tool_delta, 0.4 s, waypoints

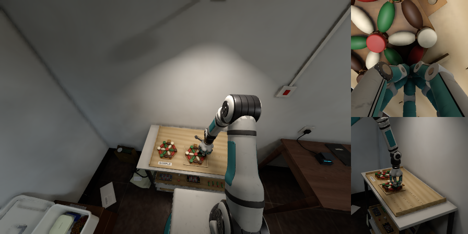R 235 885 472, 0 100 0, 99 0 -11, 9, tips 0 -12 147, 11 -4 147, 7 10 148, -7 10 148, -11 -4 147. Base. Camera 953, 0 71 70, 100 0 0

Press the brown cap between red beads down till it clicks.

R485508512500500500497t500501499i499500500m499499500r501499500l501500500 B500500500
